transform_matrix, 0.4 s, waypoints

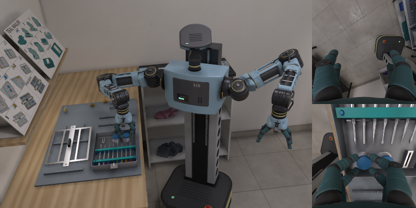R 366 -267 49, 0 -1 -100, 50 -87 0, 23, tips 18 -20 131, 19 20 131, -19 20 131, -19 -20 131. L 252 441 111, 0 0 -100, 0 -100 0, 112, tips 19 66 131, 19 -66 131, -19 -66 131, -19 66 131. Base. Camera 1427 464 980, -76 -39 -51, -42 91 -6
right matrix: 0.868 0.497 -0.003 0.366 0.497 -0.868 -0.008 -0.267 -0.007 0.005 -1.000 0.049; gripper: 0.023; thumb: 0.018 -0.020 0.131; index: 0.019 0.020 0.131; middle: -0.019 0.020 0.131; ring: -0.019 -0.020 0.131
left matrix: 1.000 0.001 -0.001 0.252 0.001 -1.000 -0.001 0.441 -0.001 0.001 -1.000 0.111; gripper: 0.112; thumb: 0.019 0.066 0.131; index: 0.019 -0.066 0.131; middle: -0.019 -0.066 0.131; ring: -0.019 0.066 0.131
base: 0.000 0.000 0.000

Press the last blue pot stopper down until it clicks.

right matrix: 0.868 0.497 -0.003 0.366 0.497 -0.868 -0.007 -0.267 -0.006 0.004 -1.000 0.061; gripper: 0.024; thumb: 0.019 -0.020 0.131; index: 0.019 0.019 0.131
